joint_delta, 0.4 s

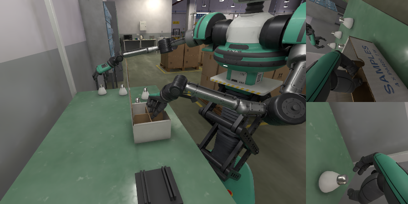R joints 46 69 -43 57 61 -30 -16, 567 -685 109, 15 -46 -88, 99 1 16, 42, tips 15 18 124, 24 75 126, 6 75 125, -10 40 66, -21 39 59. L joints 45 12 -53 89 60 -63 -70, 480 -112 67, 42 -17 -89, 35 94 -1, 0, tips 14 -41 124, 22 -53 125, 6 -53 124, -10 -42 56, -22 -42 51. Torso joints 266. Base. Camera 783 386 422, -47 -77 -44, -85 53 -2

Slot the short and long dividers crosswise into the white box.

R508472498464499512480489t500505500i500494500m500495500r500500499l499500500 L501498499494501498498501t500500500i500499501m500500500r500500500l501501501 B500500500
